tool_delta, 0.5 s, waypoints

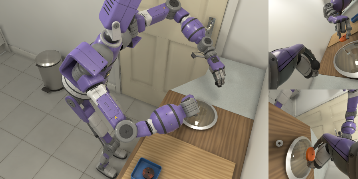R 302 1004 816, 54 83 15, -27 0 96, 30, tips 15 16 124, 15 78 125, 6 45 63, -10 42 56. L 455 949 966, 33 84 -43, -12 49 86, 34, tips 14 -22 124, 23 -70 125, 7 -70 126, -10 -43 55. Base. Camera 1098, 0 72 69, 100 0 0

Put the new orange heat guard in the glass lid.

R461531532495499492485t501515498i501486498m500500500r500500500 L500500500500500500485t501482496i499509498m500508498r500500500 B500500500
